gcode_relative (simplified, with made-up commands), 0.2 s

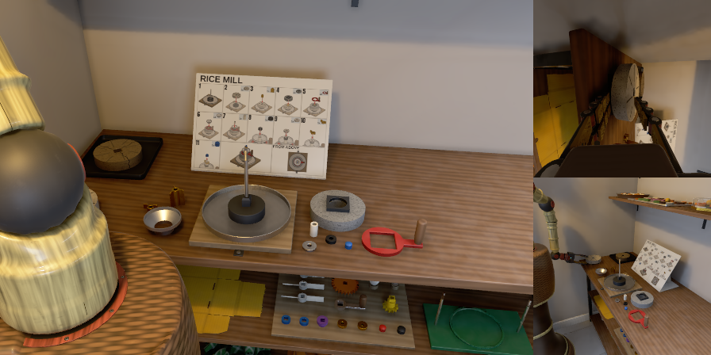R 559 186 47, 93 -13 -34, 34 -4 94, 50. Base. Camera -502 -225 840, 84 -10 -54, -11 -99 1

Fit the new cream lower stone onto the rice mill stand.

G91 G1 X8.8 Y-0.8 Z-1.1
